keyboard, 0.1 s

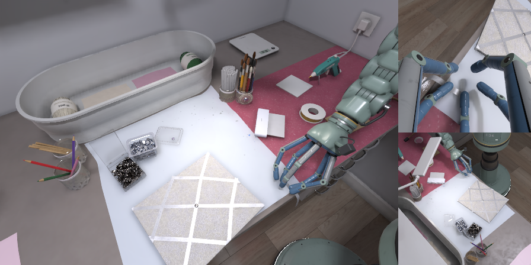R 220 542 255, -58 69 -43, -38 23 89, 39, tips 0 -26 191, 25 -8 191, 16 21 191, -14 20 191, -24 -8 191. Camera 567, -3 77 64, 100 4 0

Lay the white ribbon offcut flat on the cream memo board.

> a2 w5 z2
